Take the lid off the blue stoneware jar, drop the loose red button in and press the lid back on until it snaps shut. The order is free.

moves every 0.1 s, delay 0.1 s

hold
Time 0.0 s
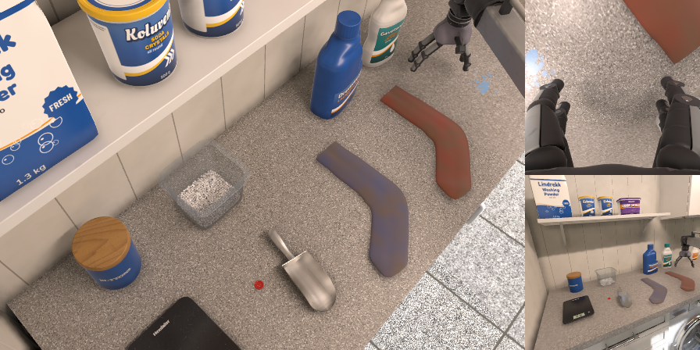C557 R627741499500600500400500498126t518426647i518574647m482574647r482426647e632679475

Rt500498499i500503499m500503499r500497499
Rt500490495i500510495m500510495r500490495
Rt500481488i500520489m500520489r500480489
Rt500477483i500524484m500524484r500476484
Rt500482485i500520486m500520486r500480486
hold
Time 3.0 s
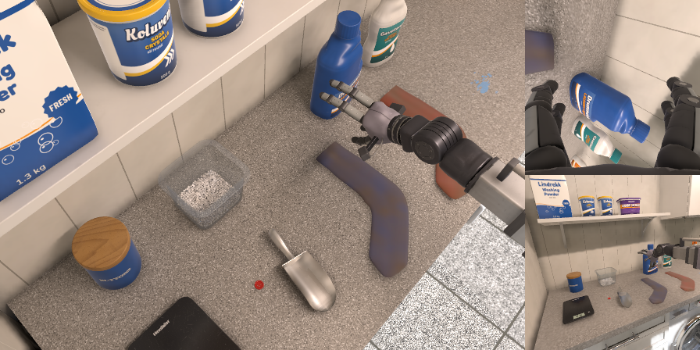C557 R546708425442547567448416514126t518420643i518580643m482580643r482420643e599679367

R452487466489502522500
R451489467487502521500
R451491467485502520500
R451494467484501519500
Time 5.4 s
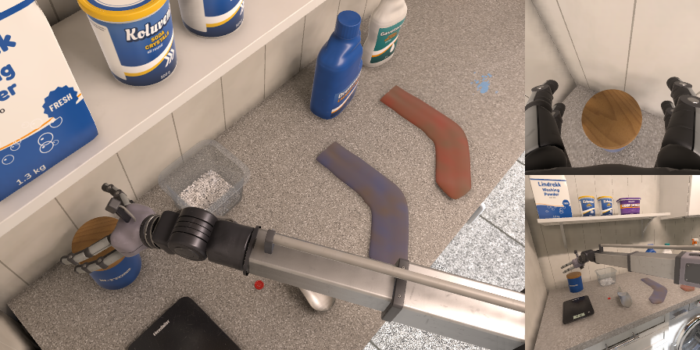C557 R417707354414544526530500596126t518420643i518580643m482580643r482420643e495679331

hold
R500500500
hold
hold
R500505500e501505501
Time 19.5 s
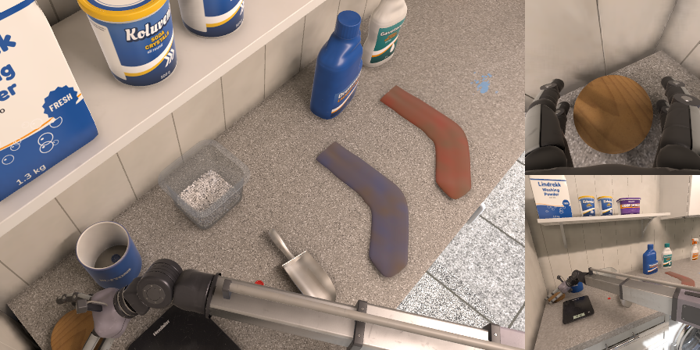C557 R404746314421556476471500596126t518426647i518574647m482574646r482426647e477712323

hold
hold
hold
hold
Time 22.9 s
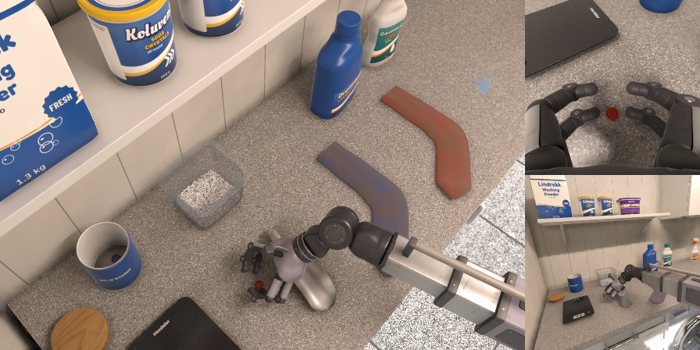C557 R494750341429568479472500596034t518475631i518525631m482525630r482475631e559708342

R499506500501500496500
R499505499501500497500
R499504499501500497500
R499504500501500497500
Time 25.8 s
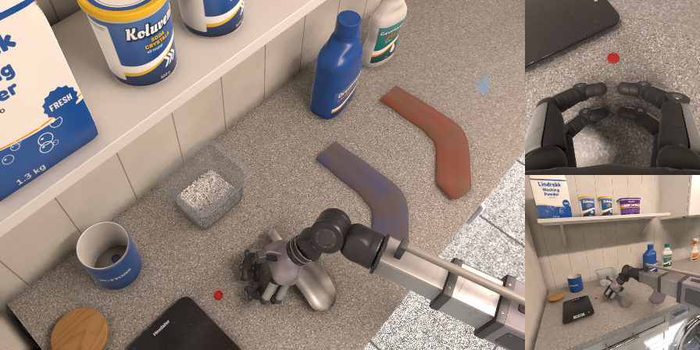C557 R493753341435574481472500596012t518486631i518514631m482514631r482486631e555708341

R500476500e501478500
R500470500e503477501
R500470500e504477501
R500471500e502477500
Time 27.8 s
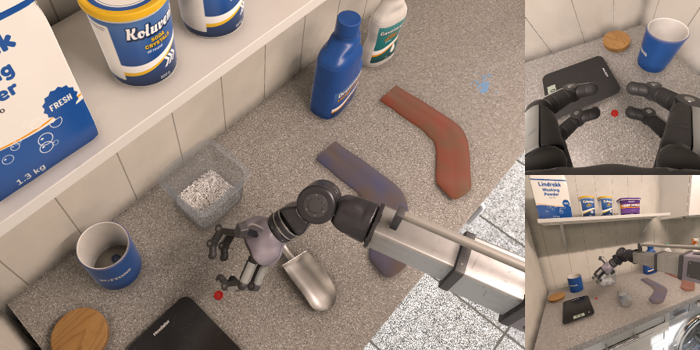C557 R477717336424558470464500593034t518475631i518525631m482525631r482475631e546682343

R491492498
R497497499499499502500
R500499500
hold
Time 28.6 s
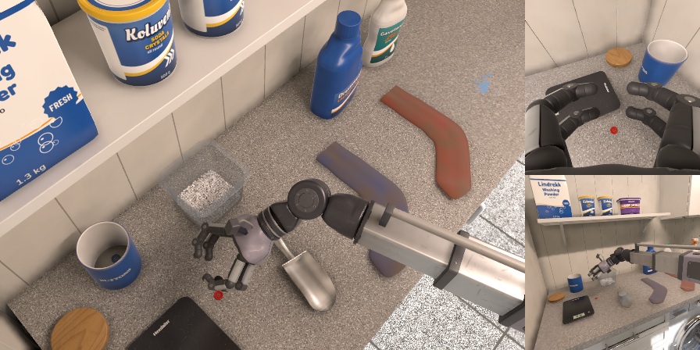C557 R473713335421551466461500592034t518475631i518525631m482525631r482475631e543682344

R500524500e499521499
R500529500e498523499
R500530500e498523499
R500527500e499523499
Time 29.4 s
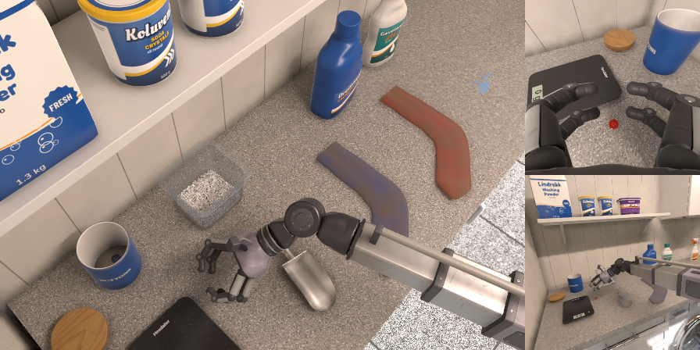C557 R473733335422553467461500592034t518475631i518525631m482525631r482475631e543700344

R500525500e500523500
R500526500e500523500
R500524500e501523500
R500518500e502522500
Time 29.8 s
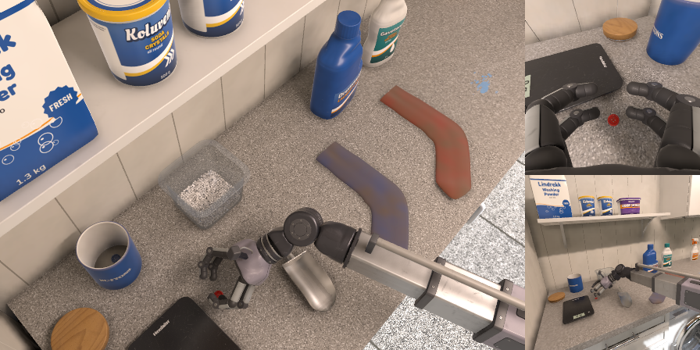C557 R473743335422553467461500592034t518475631i518525631m482525631r482475631e543710344

R500511500e502513500
hold
hold
hold
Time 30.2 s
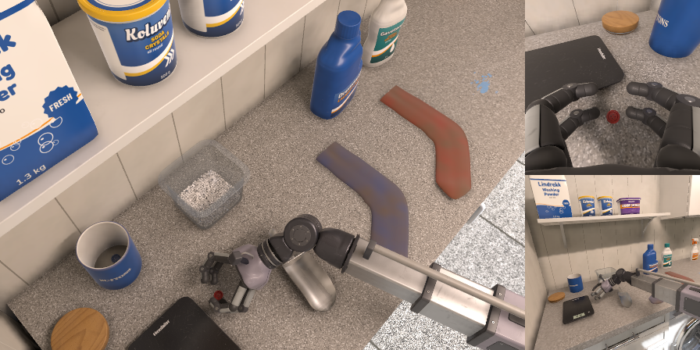C557 R472748335421551466461500592034t518475631i518525631m482525631r482475631e543716344

hold
hold
R500502500501500499500
R500504500501500497500
R500506500501500497500
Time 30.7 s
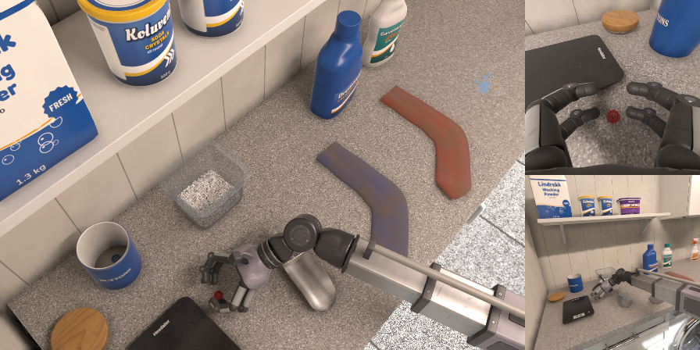C557 R472748335421552467461500592034t518475631i518525631m482525631r482475631e543716344

R500506500501500497500
R500506500501500497500
R499505500501500497500
R499504500502500497500
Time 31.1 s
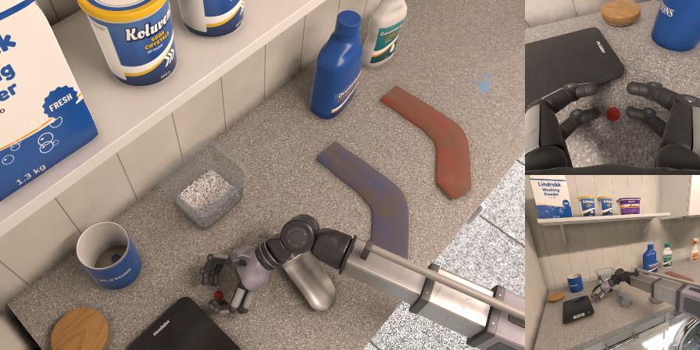C557 R473751335424556467461500592034t518475631i518525631m482525631r482475631e542716344

R499504500
R500503500501500498500
R500503500
R500502499500500498500
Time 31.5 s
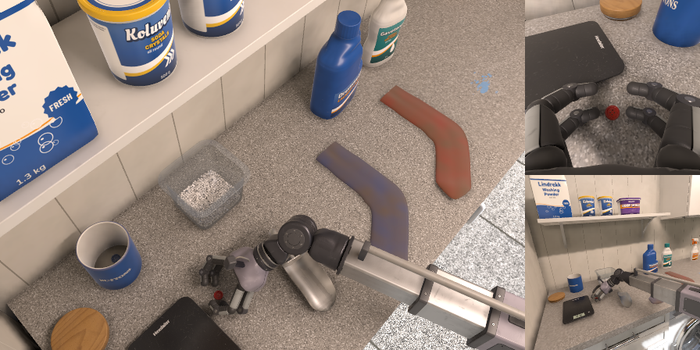C557 R472752335425559468461500592034t518475631i518525631m482525631r482475631e541716343

R500503499
R500500500500500500500
hold
Rm500499501
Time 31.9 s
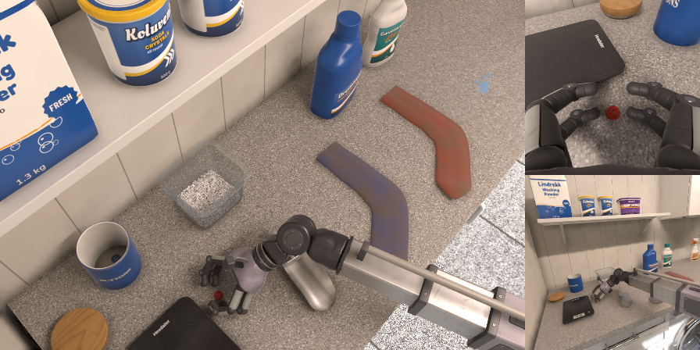C557 R472752335426559469461500592034t518475631i518525631m482526630r482475630e540716343

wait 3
R500501500t500503500i500497500m500497501r500503501
Rt500508500i500491500m500492500r500508500
Rt500501499i500497499m500497499r500503499
R500501499t500507496i500489494m500487494r500512494
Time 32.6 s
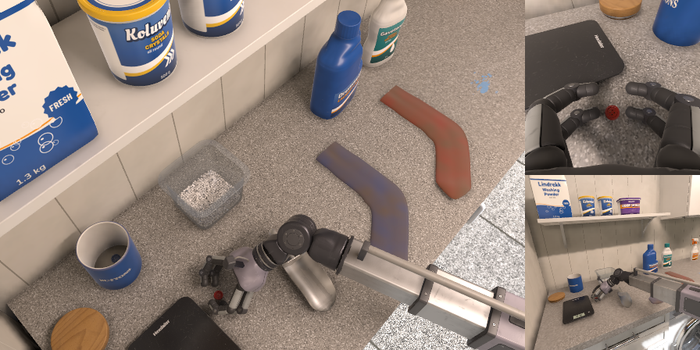C557 R472752335426559469461500592028t518478631i518522631m482524631r482477631e540716343

R500501499500500500500t500513492i500480488m500478488r500521488
Rt500518489i500474483m500473483r500526483
Rt500513493i500481489m500477486r500524486
Rt500506498i500491497
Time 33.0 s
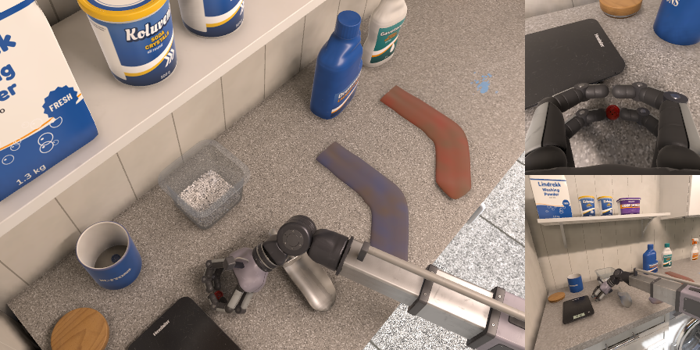C557 R472753335426560469461500592000t518491624i518504621m482516628r482483628e540716343

Rt500503500i500495499m500481489r500520489
Rt500499502i500499501m500486493r500514493
Rt500495503i500505502m500492496r500508496
Rt500494505i500510506m500497502r500503502
Ri500509506m500497503
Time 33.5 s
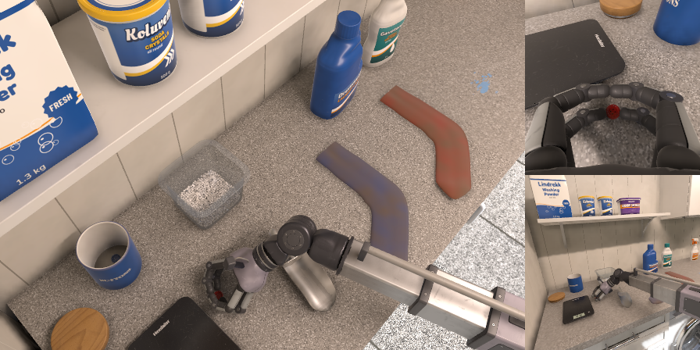C557 R472753335426559469461500592000t518490626i518505624m482516628r482484629e540716343

Rt500498503m500496503r500503502
Rr500503501
Rm500496501r500504501
R498498499e499496500
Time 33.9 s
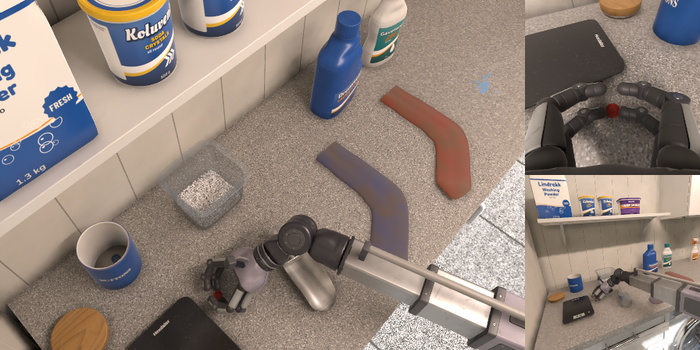C557 R473752335426559469461500592012t518486631i518514630m482516631r482484631e540716343

R498491499m500496500r500505500e499490500
R498483499m500495500e499482500
R500475500m500495498e501479501
R500470500r500505497e503477501
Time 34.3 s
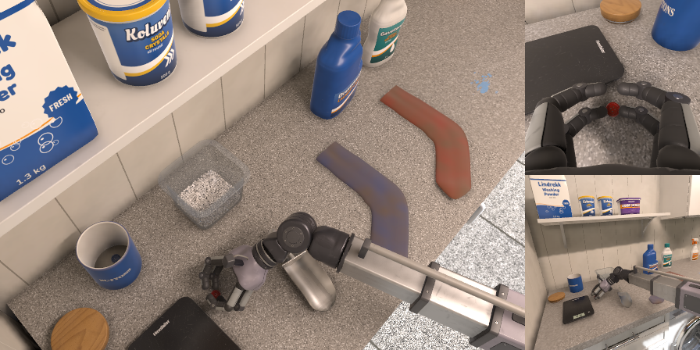C557 R472748335426559469461500592012t518486631i518514630m482516633r482485633e540712343

R500471500m500495497e502477501
R500472500m500494496r500505496e502477500
R500473500e501477500
R500475500m500494495r500506496e500477500
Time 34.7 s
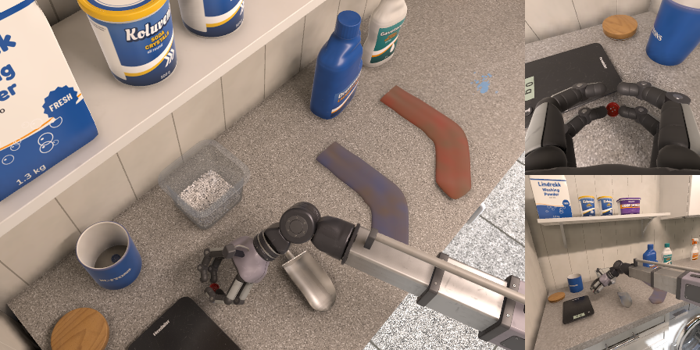C557 R472737335425558468461500592012t518486631i518514630m482515633r482484632e541702343

R500474500r500506496e500477500
R500473500r500507496e500477500
R500474500m500493496r500507496e500477500
R500474500m500493496r500507496e500477500
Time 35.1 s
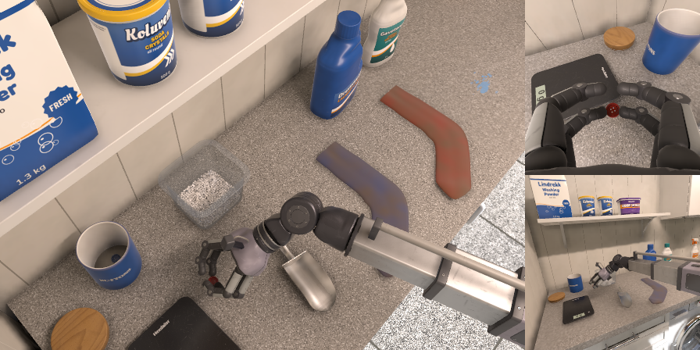C557 R472727335425558468461500592012t518486631i518514630m482516631r482484632e541692343

R500477500r500507495e499477500
R500482500m500492495e498478499
R500490500r500508495e498487500
hold
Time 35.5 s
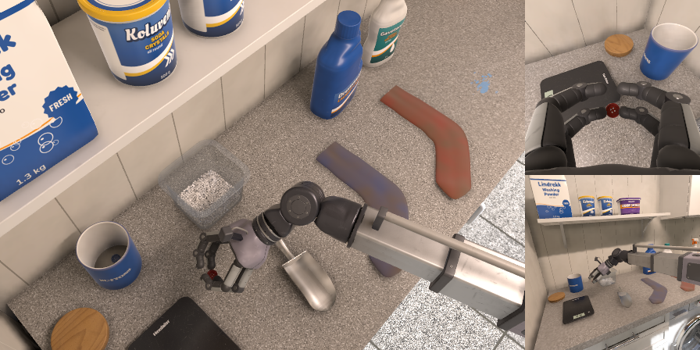C557 R472718335426559469461500592012t518486631i518514630m482516631r482484631e540683343

hold
Rm500491495r500509495
hold
Rr500510495
R493500502500503500500m500490495
R482499506500507500500
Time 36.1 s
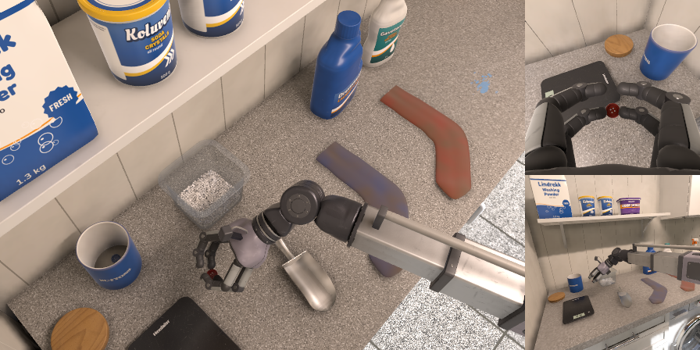C557 R472718335426559469461500592012t518486631i518514630m482516631r482484631e540682343

R470499509500511501500r500511495
R462499512500515501500
R458498513500517501500m500489495r500512495
R457498513500517501500m500489494
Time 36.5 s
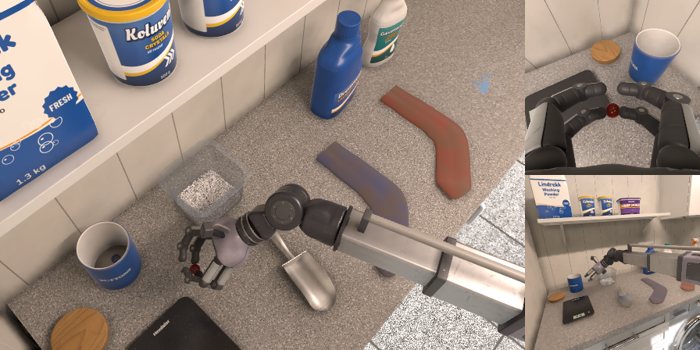C557 R461718339422559480475500597012t518486631i518514630m482516631r482484631e532682341

R457498514500517501500r500512494
R457498513500518501500m500488494
R458498514500518501500r500512493
R457498513500517501500
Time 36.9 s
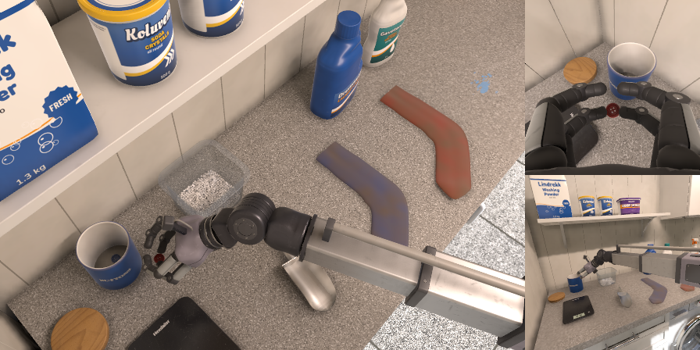C557 R443717345418558499499500600012t518486631i518514630m482516631r482484631e517682336

R457498514500517501500m500487493r500513493
R457498513501517501500
R457498513501517501500
R457498513500517501500r500513492
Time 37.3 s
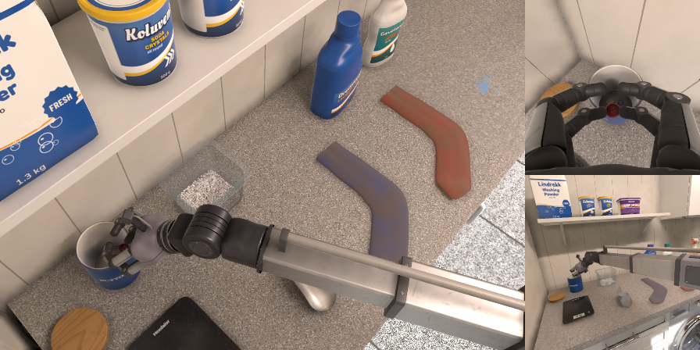C557 R426717351420557519523500597012t518486631i518514630m482516631r482484631e498682332

R463498512500515501500m500486493r500514492
R471498510500512501500
R483498505500508500500m500486492
R493499503500504500500
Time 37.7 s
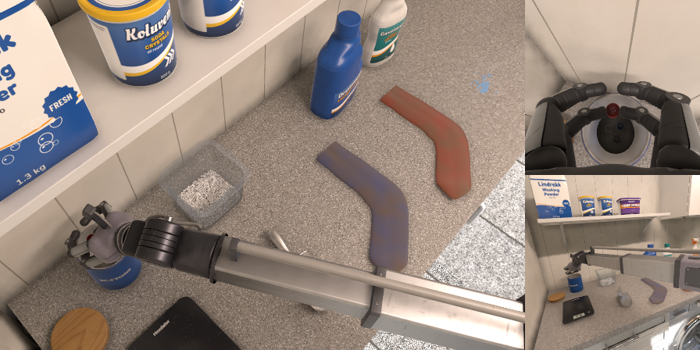C557 R410716356425556535543500590012t518486631i518514630m482516631r482484631e480682328

Rm500485492r500515491
R501500500
Rm500485491
Rm500484491
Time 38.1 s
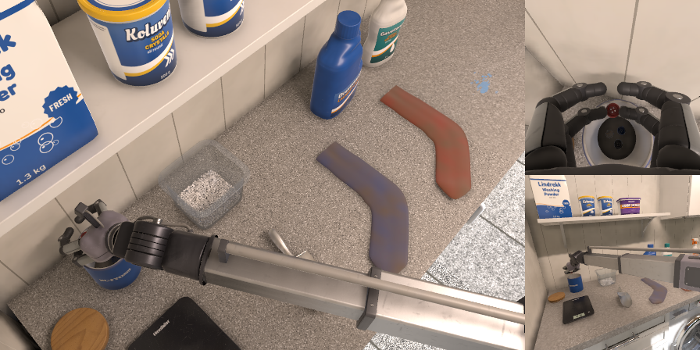C557 R408716357426556538546500589012t518486631i518514630m482516631r482484631e478681327

Rm500498499r500502499
Rt500495503i500505504m500503503r500497503
Rt500473512i500527513m500524512r500475512
Rt500441510i500560512m500559511r500441511
Rt500429497i500573499m500572499r500428499
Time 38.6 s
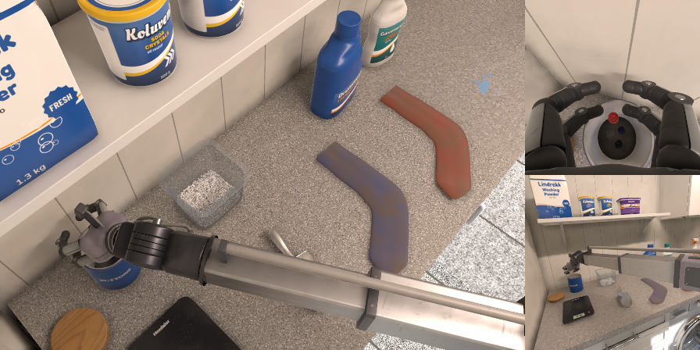C557 R408716357426556538546500589042t518470639i518528640m482528640r482472640e478681327

Rt500442486i500561487m500561487r500439487
Ri500536483m500537483r500463483
Rt500487491
Rr500494495
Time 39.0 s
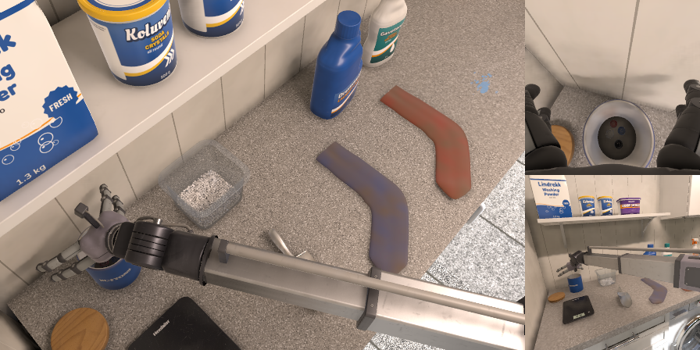C557 R408716357426556538546500589126t518402630i518598632m482599631r482401631e478681327

Rt500499498i500499500m500500499r500499499
R500500494501497501500t500506505i500493504m500493504r500507504
R499498484501491502500t500511510i500488508m500487508r500513508
R499496473501486502500t500513511i500487508m500487508r500513508
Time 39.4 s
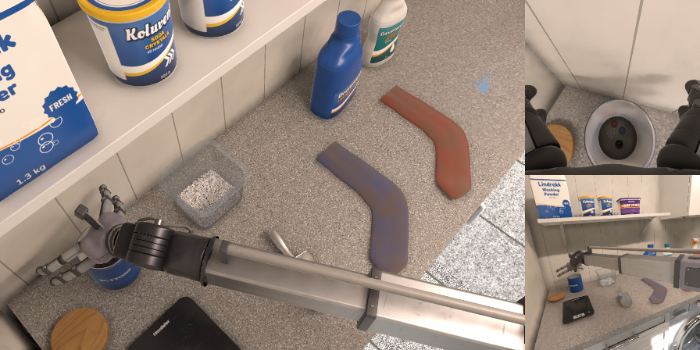C557 R408716355425555536543500590126t518403630i518595633m482597632r482402631e478682327

R498494466501482503500t500512509i500489508m500488508r500512508
R498494463501480503500t500510507i500494504m500489507r500511507
R497495462501479504500t500504503i500495503m500496503r500505503
R497495461500478504500t500503502i500496503m500496503r500504503
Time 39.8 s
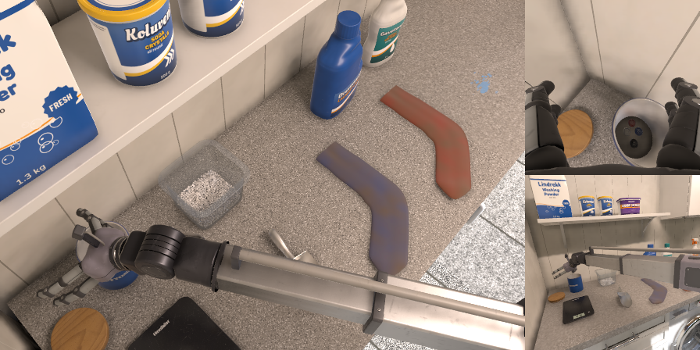C557 R407713341416552516519500598126t518417642i518584641m482583641r482417641e483681325

R497494461500478503500i500494503m500496502r500504502
R497493462500478503500t500513505i500477508m500478508r500522508
R497493462499479504500t500501500i500496502m500497501r500503501
R497494466499481503500t500512505i500484505m500483506r500518506
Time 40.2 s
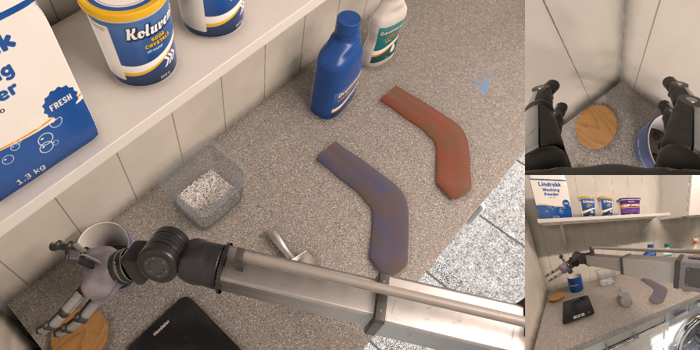C557 R406711324413548490489500599126t518425645i518570647m482571646r482428646e484681324

R498496473499485502500t500494498i500511496m500510496r500490497
R498497484500491502500
R499499494500496501500
hold
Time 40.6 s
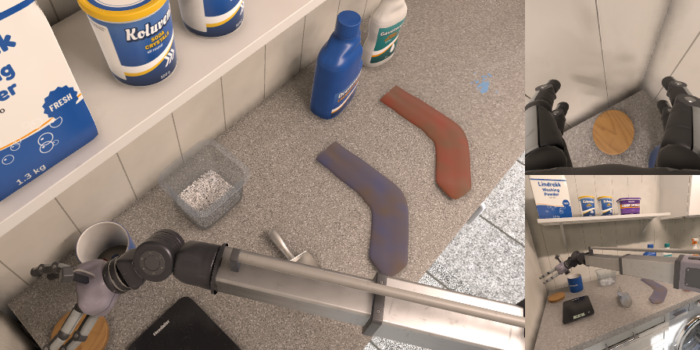C557 R405709314414545475472499596126t518421644i518577645m482577644r482423645e482682324

hold
Rm500501500
hold
R500502500
R501507500e500507500
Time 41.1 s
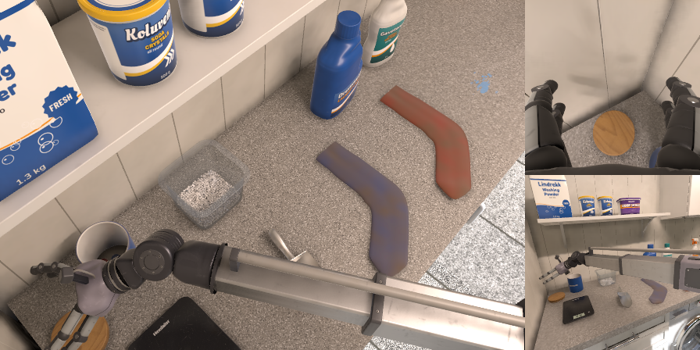C557 R405709314414544474471500596126t518419643i518579644m482580643r482420644e482682324

R500514500e501515500
R500522500e500521500
R499528500e498523499
R500530500e498524499
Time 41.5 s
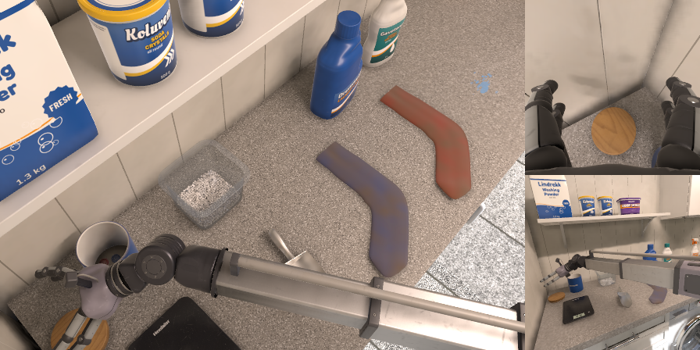C557 R405716314415545474471500596126t518420643i518579644m482580643r482420644e482687324

R500528500e499523500
R500526500e500523500
R500526500e500523500
R500525500e500523500
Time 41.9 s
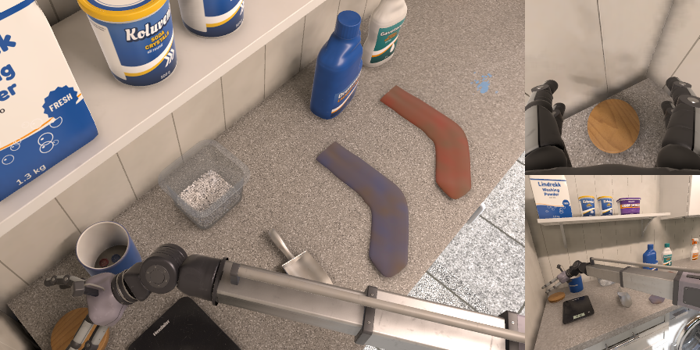C557 R405727314415546474471500596126t518420643i518579644m482580643r482420644e481697324

R500525500e500523500
R500526500e500523500
R500524500e501523500
R500518500e502522500
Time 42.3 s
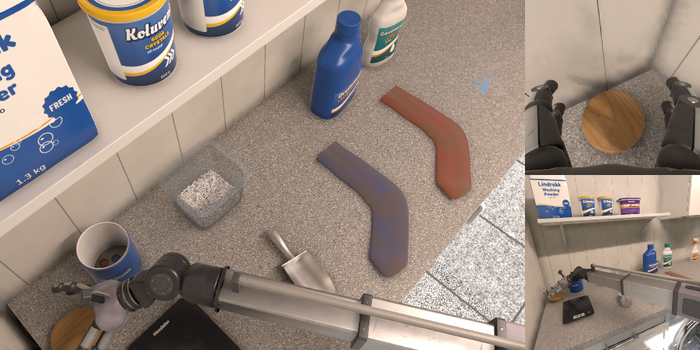C557 R405737314415546474471500596126t518420643i518579644m482580643r482420644e482707324

R501510500e502514500
hold
hold
hold
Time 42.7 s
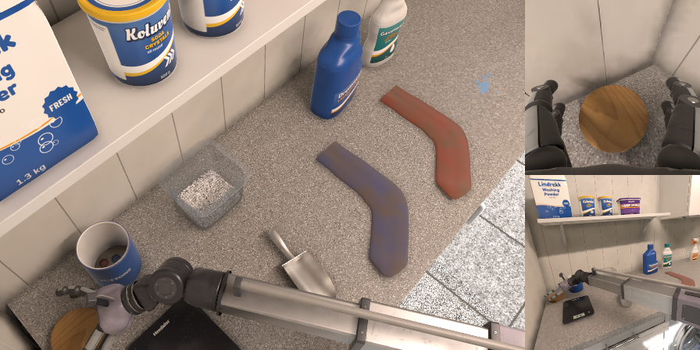C557 R405740314414545474471500596126t518420643i518579644m482580643r482420644e482713324

hold
R498505500501500498500
R497510500501500495500t500503502i500498502m500497502r500503502
R497513499501500493500t500505502i500495502m500495502r500506503
R499514499502500493500t500512505i500484506m500485506r500517506
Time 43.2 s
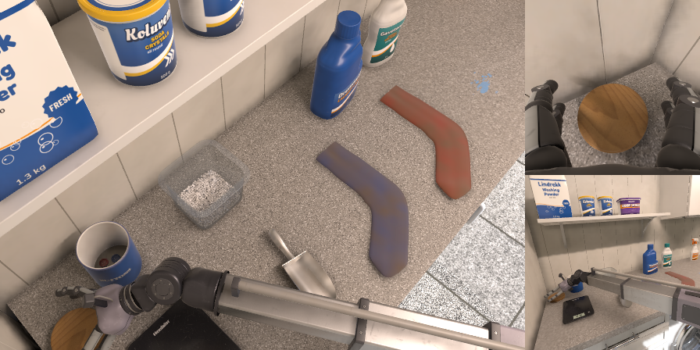C557 R405742314416548475471500596126t518420644i518579644m482580644r482420644e481713324

R500511499502500494500t500504502i500494502m500496502r500505502
R500508500501500496500t500507501i500493500m500494501r500507500
R500505501t500506499i500492498m500492499r500508498
R500502500500500499500t500507499i500490499m500489499r500509499
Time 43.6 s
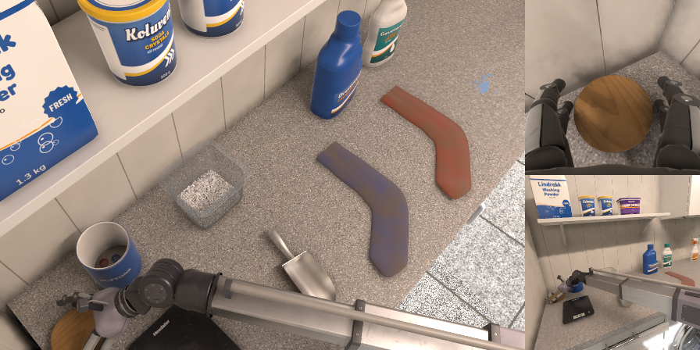C557 R405747314420555476471500596125t518428647i518569648m482571647r482431648e478713323

R500501500t500508499i500489499m500489499r500510499
Rt500509500i500495500m500502500r500497500
Rt500508500i500494500
Rt500507501m500502501
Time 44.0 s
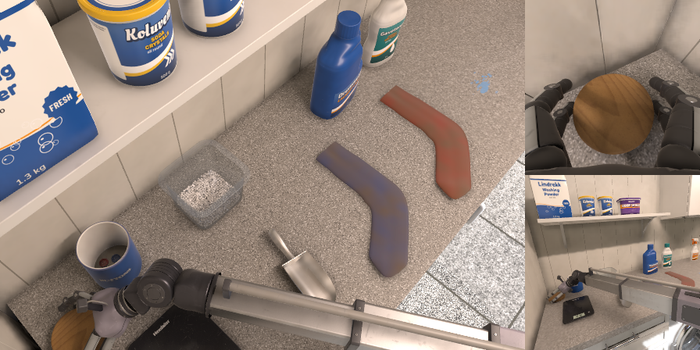C557 R405747314421556476471500596101t518440646i518557646m482564646r482437646e477713323

Rt500503502i500486501m500484502r500516502
Rt500516501i500468498m500461500r500538500
Rt500499499i500501500m500501500r500499500
hold
